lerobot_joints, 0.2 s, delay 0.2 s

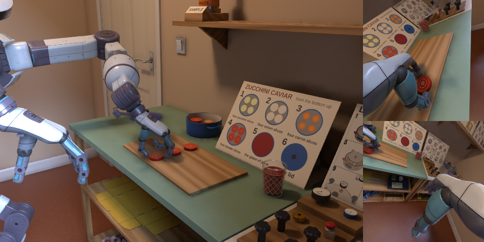R joints 50 135 -39 135 85 -17 40, 490 -490 186, 0 0 -100, 100 0 0, 119, tips 21 -14 152, 30 130 154, 6 130 155. L joints 130 29 -112 110 49 -59 82, 733 -43 22, 0 -1 -100, -96 28 -1, 36, tips 22 -19 142, 23 -97 143, 9 -54 93. Torso joints 332. Base. Camera 731 -1199 543, 8 95 -32, 100 -9 0
{"right_j1.pos": 50.4, "right_j2.pos": 135.1, "right_j3.pos": -39.3, "right_j4.pos": 135.4, "right_j5.pos": 85.2, "right_j6.pos": -17.0, "right_j7.pos": 40.0, "right_grip.pos": 100, "right_thumb_x.pos": 21.3, "right_thumb_y.pos": -13.5, "right_thumb_z.pos": 151.9, "right_index_x.pos": 30.0, "right_index_y.pos": 129.6, "right_index_z.pos": 153.6, "right_middle_x.pos": 5.7, "right_middle_y.pos": 130.2, "right_middle_z.pos": 154.5, "left_j1.pos": 130.0, "left_j2.pos": 29.1, "left_j3.pos": -111.8, "left_j4.pos": 110.3, "left_j5.pos": 49.3, "left_j6.pos": -58.9, "left_j7.pos": 81.7, "left_grip.pos": 30, "left_thumb_x.pos": 22.3, "left_thumb_y.pos": -18.9, "left_thumb_z.pos": 142.3, "left_index_x.pos": 22.7, "left_index_y.pos": -96.6, "left_index_z.pos": 143.2, "left_middle_x.pos": 8.6, "left_middle_y.pos": -54.3, "left_middle_z.pos": 92.5, "t1.pos": 331.6, "forward.pos": 0.0, "left.pos": 0.0, "turn_left.pos": 0.0}

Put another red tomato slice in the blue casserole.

{"right_j1.pos": 50.2, "right_j2.pos": 135.0, "right_j3.pos": -39.1, "right_j4.pos": 135.3, "right_j5.pos": 85.2, "right_j6.pos": -17.1, "right_j7.pos": 40.0, "right_grip.pos": 100, "right_thumb_x.pos": 21.2, "right_thumb_y.pos": -13.5, "right_thumb_z.pos": 151.9, "right_index_x.pos": 30.0, "right_index_y.pos": 129.5, "right_index_z.pos": 153.6, "right_middle_x.pos": 5.7, "right_middle_y.pos": 130.2, "right_middle_z.pos": 154.5, "left_j1.pos": 129.4, "left_j2.pos": 29.1, "left_j3.pos": -111.9, "left_j4.pos": 110.3, "left_j5.pos": 48.0, "left_j6.pos": -58.8, "left_j7.pos": 82.3, "left_grip.pos": 26, "left_thumb_x.pos": 23.8, "left_thumb_y.pos": -20.3, "left_thumb_z.pos": 139.8, "left_index_x.pos": 23.1, "left_index_y.pos": -96.0, "left_index_z.pos": 142.0, "left_middle_x.pos": 8.6, "left_middle_y.pos": -54.2, "left_middle_z.pos": 93.5, "t1.pos": 331.5, "forward.pos": 0.1, "left.pos": 0.0, "turn_left.pos": 0.0}
